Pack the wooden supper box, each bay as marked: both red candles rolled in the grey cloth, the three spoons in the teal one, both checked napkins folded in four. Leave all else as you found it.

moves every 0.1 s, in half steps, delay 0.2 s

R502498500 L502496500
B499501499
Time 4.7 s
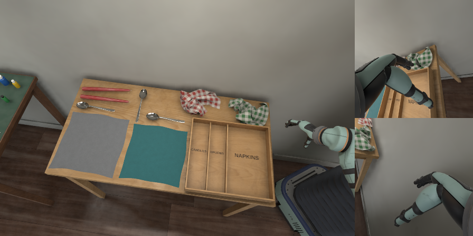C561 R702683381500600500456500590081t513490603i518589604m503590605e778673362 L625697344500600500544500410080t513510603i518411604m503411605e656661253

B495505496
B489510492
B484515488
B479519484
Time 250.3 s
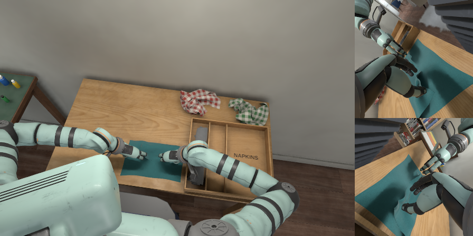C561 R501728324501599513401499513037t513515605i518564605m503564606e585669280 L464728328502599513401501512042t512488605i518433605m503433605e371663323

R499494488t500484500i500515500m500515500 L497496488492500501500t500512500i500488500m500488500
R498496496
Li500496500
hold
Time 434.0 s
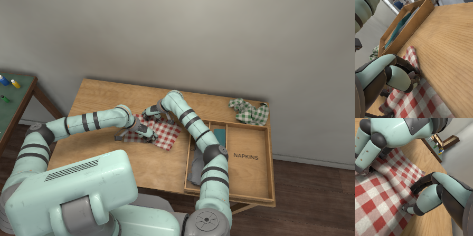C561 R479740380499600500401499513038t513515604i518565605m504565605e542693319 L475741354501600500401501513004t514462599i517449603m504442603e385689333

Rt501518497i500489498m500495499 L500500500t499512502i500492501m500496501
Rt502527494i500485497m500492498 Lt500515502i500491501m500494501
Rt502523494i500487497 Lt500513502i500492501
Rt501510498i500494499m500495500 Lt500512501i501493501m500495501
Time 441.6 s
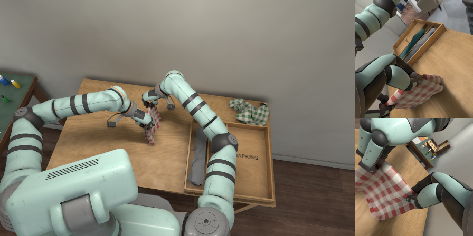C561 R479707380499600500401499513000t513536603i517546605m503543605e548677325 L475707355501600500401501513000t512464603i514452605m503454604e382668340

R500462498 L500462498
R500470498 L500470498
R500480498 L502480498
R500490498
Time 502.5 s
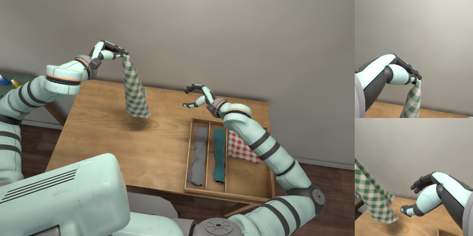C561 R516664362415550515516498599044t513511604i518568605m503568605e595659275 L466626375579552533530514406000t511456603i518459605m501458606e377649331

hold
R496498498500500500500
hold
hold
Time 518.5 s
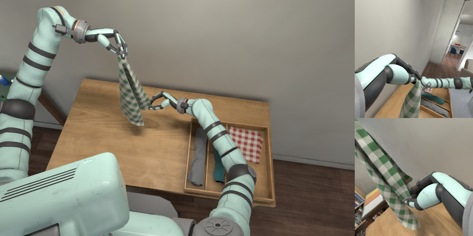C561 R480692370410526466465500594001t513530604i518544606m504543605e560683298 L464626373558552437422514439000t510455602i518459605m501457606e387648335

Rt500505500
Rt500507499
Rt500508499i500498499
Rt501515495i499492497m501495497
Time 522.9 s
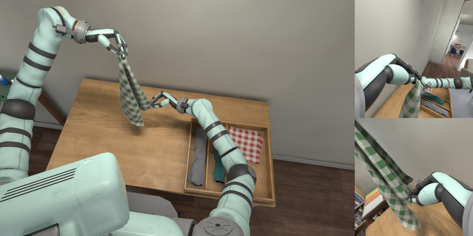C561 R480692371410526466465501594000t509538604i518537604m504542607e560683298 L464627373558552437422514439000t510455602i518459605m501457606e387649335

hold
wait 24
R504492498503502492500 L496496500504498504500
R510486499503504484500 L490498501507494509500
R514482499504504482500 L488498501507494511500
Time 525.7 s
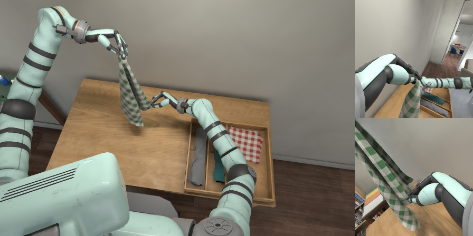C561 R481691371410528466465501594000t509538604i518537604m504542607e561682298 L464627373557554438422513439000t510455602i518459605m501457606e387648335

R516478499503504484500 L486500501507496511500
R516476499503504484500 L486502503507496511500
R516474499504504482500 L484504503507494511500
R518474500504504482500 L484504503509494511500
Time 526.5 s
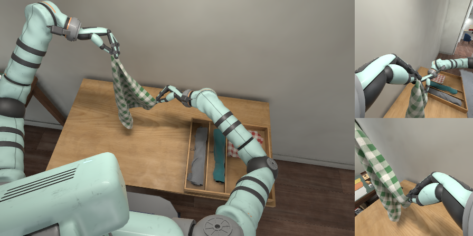C561 R489683372419552474473505596000t509539603i518537604m504542607e574666301 L457629376552569449425509434000t510455602i518459605m501457606e381644334

R520474498504506478500 L486508503509494515500
R520472498504506476500 L486512503509492515500
R522472500504506476500m501485491 L484514503511492515500e494502497
R522472500504506476500 L484516503511494515500
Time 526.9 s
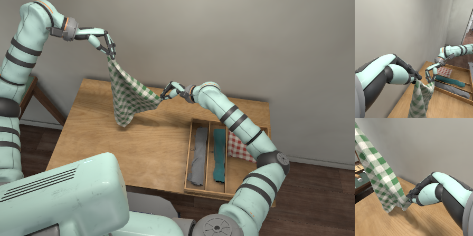C561 R493679372426563478477506597000t508538603i518536603m504543607e577659302 L454632377548576456427505432000t510455602i518459605m501457606e379642333

R522474498504506476500 L486516501511494515500
R522474498504506476500 L488518501511492515500
R520474498504504476500 L488518501511492515500
R516476499504504476500 L490518501511494515500
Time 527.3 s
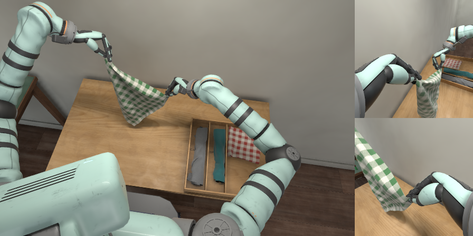C561 R499673372439578485484507598000t508539603i518536603m503542607e581646303 L450637379540585466431503427000t510454602i518459605m501457606e376643332

R512478499504506476500 L492520501509494515500
R512480499504506478500 L492520501509494513500
R510480499502506480500 L494520501509494513500
R508480499504504480500 L496522502509494513500
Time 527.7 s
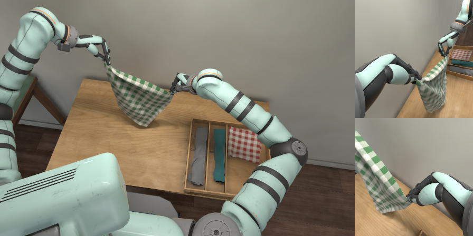C561 R502669373453588489489506599000t508539603i518536603m503542607e581638304 L447642380532591474435501424000t510454602i518459605m501457606e374643331

R508482499504504480500 L496526500509494513500
R508482499504506480500 L496528500509494513500
R508482501504506480500 L498526502509494511500
R506484501504504480500 L498526502507494511500
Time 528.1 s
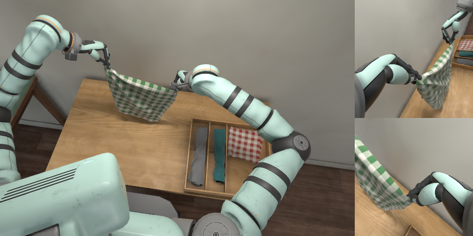C561 R505666373467594493494505600000t508539603i518536603m503543607e579632306 L446649381524595481438500421000t510454602i518459605m501457606e373645330

R506484501502504480500 L496528500507494513500
R506484499502504480500 L496526500509494513500
R504486498504504480500 L498524500509494513500
R504486498504506480500 L498520500509494513500
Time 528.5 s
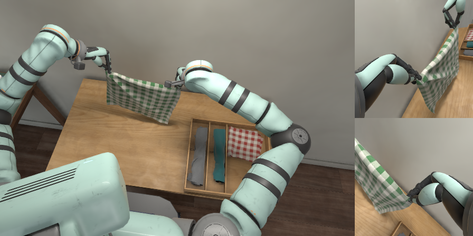C561 R507663374481598496498504600000t508539603i518536603m503542607e576627308 L445656382516598488442500419000t510454602i518459605m501457606e372647329

R506488499504506480500 L498516500509494513500
R504490498504504480500 L498514498509494513500
R502492498504504482500 L498510498507494511500
L498504500505496507500
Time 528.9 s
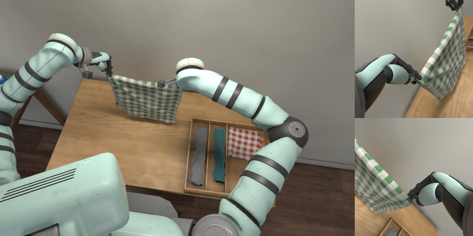C561 R508661374496600499502501600000t509539603i518537604m503542607e572622311 L445660382508600495445500416000t510454602i518459605m501457606e372647329

R502496496500502496500
R502498496500500498500
hold
hold
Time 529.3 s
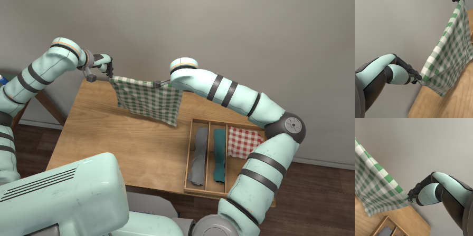C561 R508661375501600500504500600000t509539603i518537604m503543607e571621312 L445661383505600498447501415000t510454602i518459605m501457606e373648329

hold
hold
hold
hold
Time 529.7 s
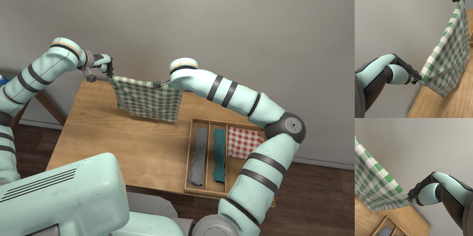C561 R508661374501600500504500600000t509539603i518537604m503543607e571621312 L445661383505600498447501415000t510454602i518459605m501457606e373648329

hold
hold
hold
hold
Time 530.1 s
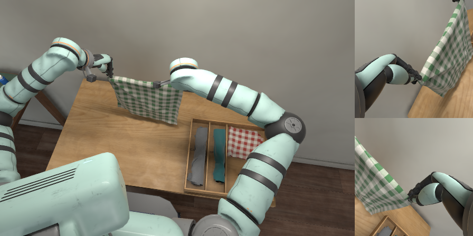C561 R508661375501600500504500600000t509539603i518537604m503543607e571621312 L445661383505600498447501415000t510454602i518459605m501457606e373648329

hold
hold
hold
hold
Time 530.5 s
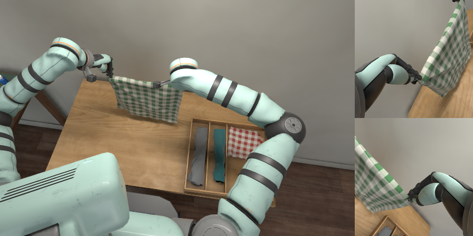C561 R508661374501600500504500600000t509539603i518537604m503543607e571621312 L445661383505600498447501415000t510454602i518459605m501457606e373648329

hold
hold
hold
hold
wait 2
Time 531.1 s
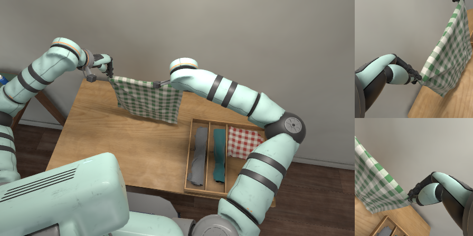C561 R508661374501600500504500600000t509539603i518537604m503543607e571621312 L445661383505600498447501415000t510454602i518459605m501457606e373648329

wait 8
R505498509 L499496508
R506498519 L500496518
R506498521 L500498522e519506510
R507500517 L500500518500500502500e517508508
R505512507 L499510508
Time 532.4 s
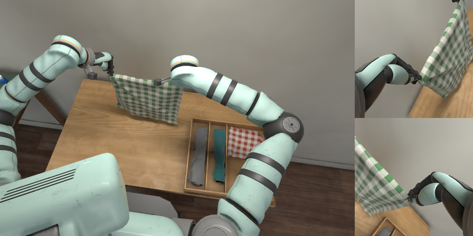C561 R508661378501600500504500600000t509539603i518537604m503543607e570621313 L446661386505600497447500415000t510454602i518459605m501457606e375648330

R503524494 L496524496
R500536474504500500500 L494536475504500500500
R500544458508500501500 L492542459508500499500
R498544452508500499500 L492542453508500499500
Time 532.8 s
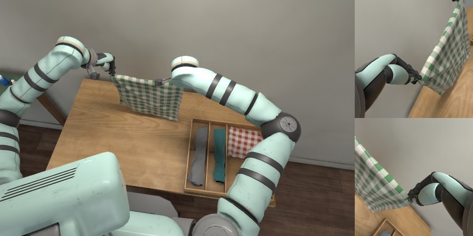C561 R508667377501600501504499600000t509539603i518537604m503543607e570624312 L446667385505600498446501416000t510454602i518459605m501457606e374652329

R497540449 L492540451t506479488
R498540452504500500500 L492540453504500500500
R498540452 L492538455
R498538452 L492538453
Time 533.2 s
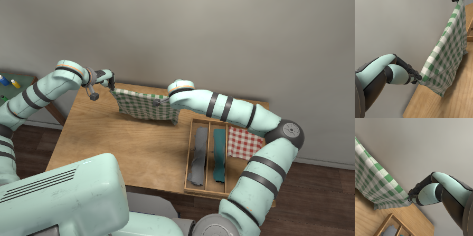C561 R507675368502600505504494600000t509539603i518538604m503543607e573628311 L444675377506600503446505416000t510454602i518459605m501457606e369657323

R498538452 L492538453
R497538449 L492536453e485528471
R497538449 L492536451498498502500e487528471
R498536452498500500500 L492534453
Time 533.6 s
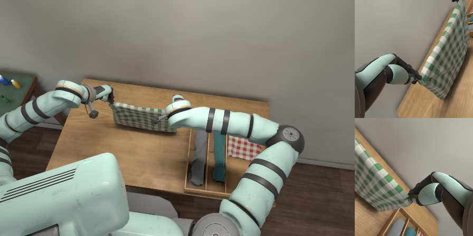C561 R506684359501600507504493600000t509539603i518538604m503543607e576632309 L443684367506600504446506416000t510454602i518459605m501457606e364663317

R498534454496500500500 L492534457498500502500
R498534456 L492534457
R498534456496500502500 L492532459496500502500
R498534456494498501500 L494532459
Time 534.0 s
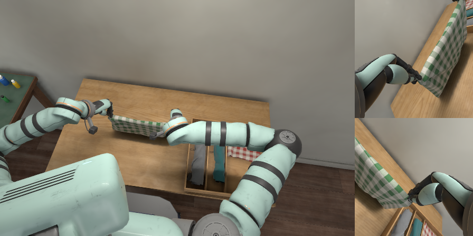C561 R505693348501600505504494600000t509539603i518538604m503543607e576639308 L442693356506600503447505416000t510454602i518459605m501457606e360670308

R498534458 L494534459496500502500
R500530460496500500500e500518498 L493532461496500502500
R499528462e498516500 L493528465496498502500
R499524470496500502500 L493522471496498502500
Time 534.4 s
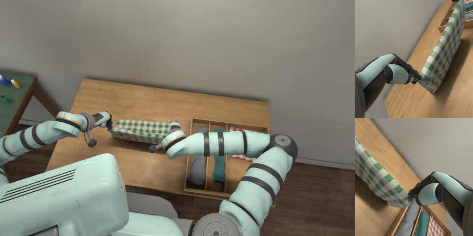C561 R504700339501600503504497600000t509539603i518538604m503543607e576643308 L441701347505600500446503416000t510454602i518459605m501457606e358673302

R500516478494500501500 L494516477496500502500
R501508484
hold
L498500498
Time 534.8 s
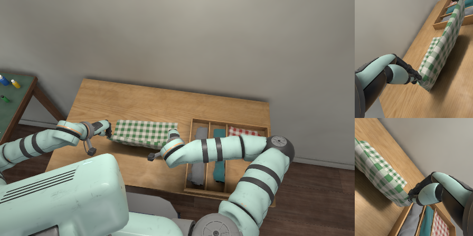C561 R503704334500600500504500600000t509539603i518538604m503543607e576646308 L440705342505600497447501415000t510454602i518459605m501457606e356675299

hold
hold
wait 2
R504508502 L498510500
R503518510498498500500 L498522502502498500500
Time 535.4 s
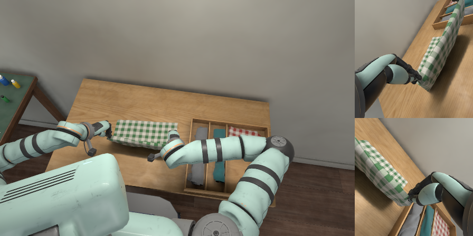C561 R503705334500600500504500600000t509539603i518538604m503543607e576646308 L440705342505600497447500415000t510454602i518459605m501457606e356675299

R503524514498496500500 L498528502502496500500
R503526516 L498530502502496502500
R502526518498498502500 L497530506
R502524522 L497526510502498500500
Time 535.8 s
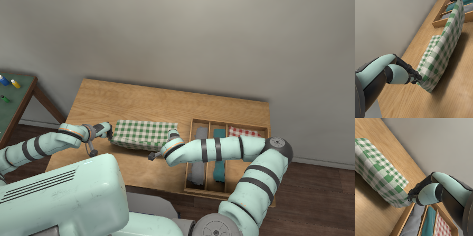C561 R503708337501600499503501600000t509539603i518538604m503543607e575648307 L440709343505600498448501415000t510453602i518459605m501457606e357678297

R504522524 L499522516502498500500
R504522526498498500500 L500522522
R503522528 L500522526502498500500
R503522530500498502500 L499522530
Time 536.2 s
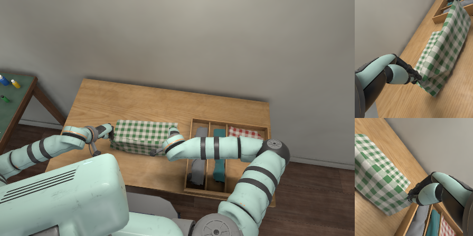C561 R503714342500600498502502600000t509539603i518538604m503543607e575651307 L440716345505600499449502414000t510453602i518459605m501457606e358681295

R505522533500498502500 L501522530502498502500
R505524533 L501522530502496502500
R505526533498498500500 L499524530502496500500
R505528535498496500500e487506507 L499526532504498500500
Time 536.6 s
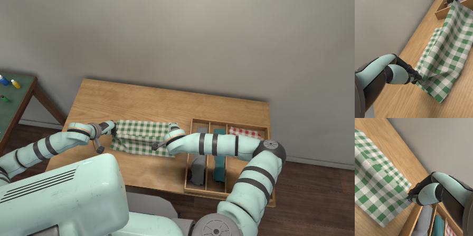C561 R504720350500600496500504600000t509540603i518538604m503543608e572654308 L441722352505600500450503414000t510453602i518459605m501457606e362683297

R505530537e485508507 L499526536504498500500
R505532539500498502500 L499528536502496500500
R505528537498498502500 L501526534502496500500
R505524533 L501520532
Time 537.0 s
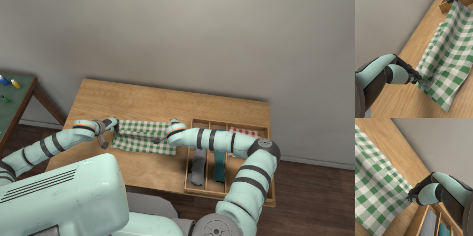C561 R504727358501600495498505600000t509540603i518538604m503543608e569656309 L441728360505600502451504413000t510453602i518459605m501457606e366685299

R503518528500498500500 L499516528504498500500
R504514526 L498514526
R504512526500498502500 L498510526
R504510524 L500508526
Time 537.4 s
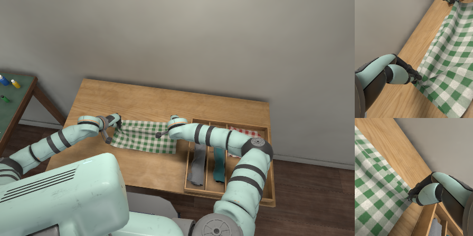C561 R505732366501600494497506600000t509540603i518538604m503543608e565658311 L442733367505600503453506412000t510453602i518459605m501457606e369687301

R504508522 L500508524502498500500
R504508520500498500500 L498506520502496500500
R505506516 L499504516
R503504510 L499502512
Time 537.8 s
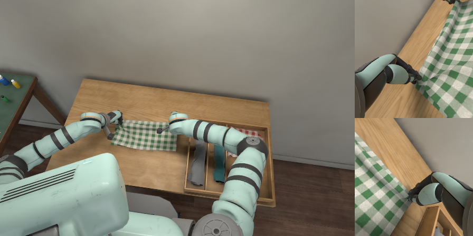C561 R505735372500600493496507600000t509540603i518538604m503543608e562659312 L442736373506600504453506412000t510453602i518460605m501457606e372687303

L497500506
hold
R502498498
hold
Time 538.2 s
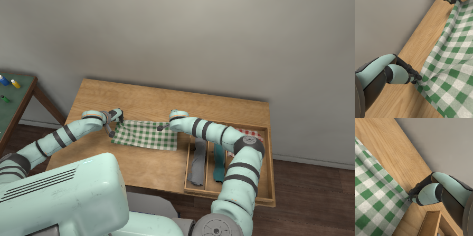C561 R505736374500600493495507600000t509540603i518538604m503543608e561660313 L442736375506600504454507412000t510453602i518460605m501457606e373687304

hold
L496498498512498499500
R502500496 L497496494524498498500
L495494491526500498500
Rt507525486 L495494491526500498500t506480488
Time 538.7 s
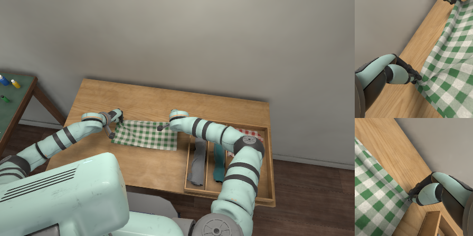C561 R505736374500600493495507600000t509540603i518538604m503543608e561660313 L442736375507599513455515412000t510453602i518460605m501457606e372689300

Rt506518491i498488494m501489493 Lt505488493i498513493m503509495
Rt504503498i499500499m501498497 L498498498506498501500t503503500i499500499m502502498
R504500498t503493501i500510502m501505499 Lt503513502i500493500m503496499
Rt504491502i500511502m502505499 Lt503517503i500493500m502496499
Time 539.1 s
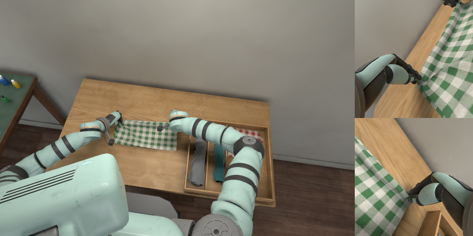C561 R505736374500600493495507600000t509540603i518539604m501543607e561660313 L442736374508597525455526415000t510453601i518459605m501456606e372692295

Rt504490502i500509500m502504497 L498498500500500500500t503520504i500492501m502497499
Rt502493501i500503499m501502498 Lt504523506i499491502
Rt500498500i500499499m500500499 Lt506523506i499490502
Rt500499500i500501500m500501501 L500496498t503511502m501499500
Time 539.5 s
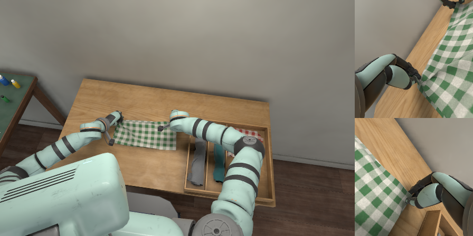C561 R506737374500600493496507600005t513531605i518549605m504548605e561660313 L442736374508597525455526415000t510462602i518455604m503451605e372692295

Lt499500500i500499500m500499500
Rt500498500i500503500m500503500 Li500499500m500497500
Rm500503500
R500496498 L500496498
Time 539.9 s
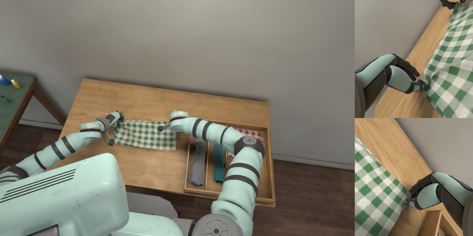C561 R506737374500600493495507600008t513529605i518550605m504549605e561660312 L441736374508597525455526415013t513475605i517449605m504450605e372692295

hold
Rt500497500i500502500m500502500 Lt500501499i500498500m500498500
hold
Lt500501500
hold
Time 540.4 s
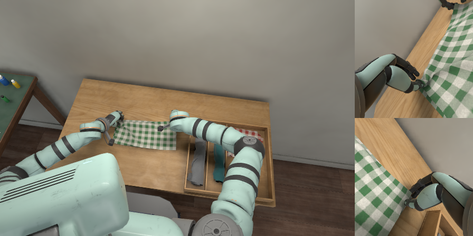C561 R506737374500600493495507600014t513526605i518553605m504553605e561660312 L441736374508597525455526415014t513474604i517447605m504447605e372692295

R502496498t500498500i500502500m500503500 Lt500503500i500498500m500498500
L498496498
Rm500502500 Lt500502500
hold
Rt500497500i500502500m500502500 Lt500502500i500498500m500497500
